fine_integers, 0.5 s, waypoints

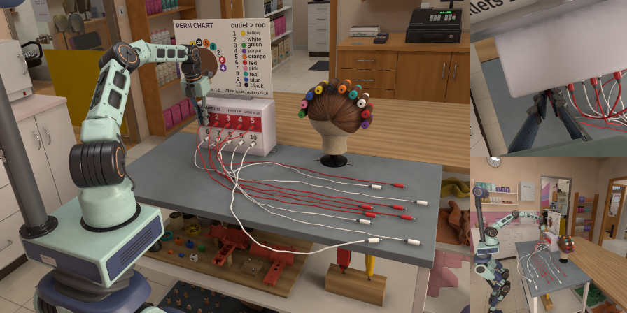R 709 133 140, 17 0 -99, 0 -100 0, 12. Base. Camera -585 -711 702, 79 43 -43, 45 -89 -8
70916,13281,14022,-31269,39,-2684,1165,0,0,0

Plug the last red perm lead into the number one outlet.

71051,13286,14036,-31278,37,-2643,2184,26,0,-3
